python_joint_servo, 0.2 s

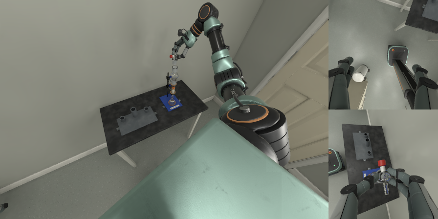R joints 49 54 71 70 -105 11, 581 -522 465, 43 35 -83, 88 -36 30, 16, tips 0 -17 145, 12 17 146, -12 16 146. L joints 14 125 138 -55 76 -51, 314 325 485, 0 0 -100, 0 -100 0, 126, tips 0 75 145, 12 -74 147, -12 -74 147. Torso joints 796. Base. Camera 110 -48 799, 47 -38 -80, -63 -78 0
right.servo_j([0.851, 0.947, 1.244, 1.230, -1.827, 0.199])
right.gripper.move(0.016)
right.move_thumb(0.000, -0.017, 0.145)
right.move_index(0.012, 0.017, 0.146)
right.move_middle(-0.012, 0.016, 0.146)
left.servo_j([0.248, 2.176, 2.403, -0.965, 1.326, -0.894])
left.gripper.move(0.126)
left.move_thumb(0.000, 0.075, 0.145)
left.move_index(0.012, -0.074, 0.147)
left.move_middle(-0.012, -0.074, 0.147)
torso.move(0.796)
base.move(0.000, 0.000, 0.000)

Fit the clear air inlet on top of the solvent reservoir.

right.servo_j([0.842, 0.949, 1.202, 1.235, -1.817, 0.136])
right.gripper.move(0.001)
right.move_thumb(0.000, -0.005, 0.140)
right.move_index(0.012, 0.008, 0.143)
right.move_middle(-0.012, 0.007, 0.142)
left.servo_j([0.249, 2.171, 2.402, -0.967, 1.329, -0.892])
